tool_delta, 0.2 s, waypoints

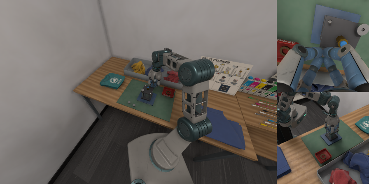R 129 566 561, -1 100 0, -57 0 82, 8, tips 0 -13 158, 13 0 158, 0 13 158, -13 0 158. Base. Camera 734, 0 76 65, 100 0 0

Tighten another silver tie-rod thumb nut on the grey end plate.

R500500500501499445499t500500499i500500500m500500500r500500500 B500500500
